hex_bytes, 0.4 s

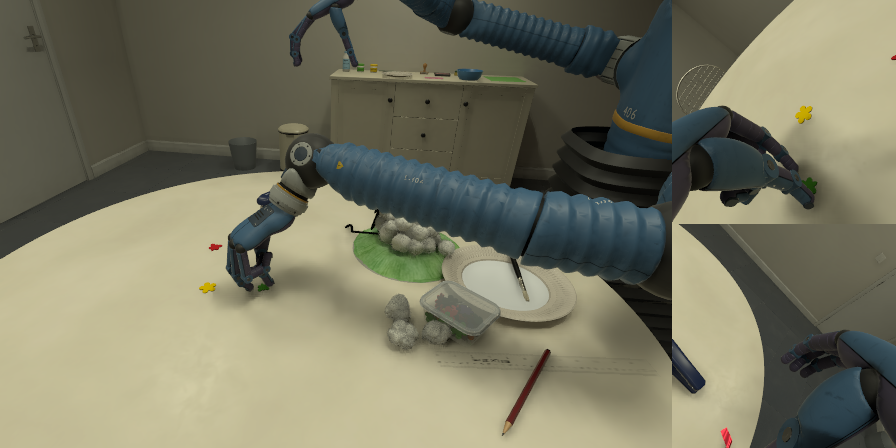R -22 94 968, 0 100 0, -99 0 16, 116, tips 15 -27 139, 23 111 142, 6 111 142, -11 111 137. L -127 414 539, 0 100 0, 87 0 49, 8, tips 15 -24 144, 16 -60 142, 5 -35 83, -9 -31 71. Camera 433, 1 48 88, 100 -2 0

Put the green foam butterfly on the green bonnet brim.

8038008008008007FF00080080080080080080080080080080080080080C7F38048008007FFEE3800800800800800800800800800800800800
